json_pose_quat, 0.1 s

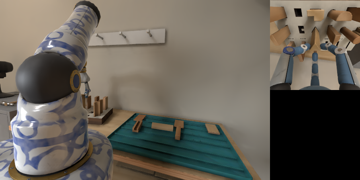R 538 338 144, 16 4 -99, 27 96 8, 27, tips 0 -23 147, 21 13 146, -15 9 144. Base. Camera -142 -261 314, 93 34 -15, 35 -94 3
{"arm": {"position": [0.538, 0.338, 0.144], "rotation": [0.078, 0.139, 0.987, 0.031], "gripper": 0.027, "thumb": [0.000, -0.023, 0.147], "index": [0.021, 0.013, 0.146], "middle": [-0.015, 0.009, 0.144]}, "base": [0.000, 0.000, 0.000]}

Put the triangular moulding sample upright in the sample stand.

{"arm": {"position": [0.538, 0.337, 0.141], "gripper": 0.013, "thumb": [0.000, -0.018, 0.145], "index": [0.015, 0.005, 0.143]}}
